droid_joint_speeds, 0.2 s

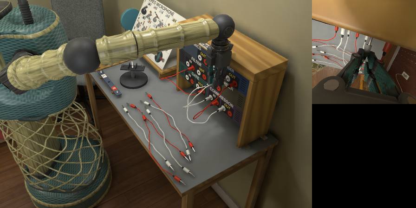R joints 124 27 57 69 -56 -87 -8, 901 -202 1104, 1 1 -100, 64 -77 0, 13. Torso joints 530. Camera 834 -1209 1827, -13 75 -65, 99 15 -3

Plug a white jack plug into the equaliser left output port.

[0.03, 0.17, 0.06, 0.22, -0.06, 0.39, 0.06, 1.00, 0.000]
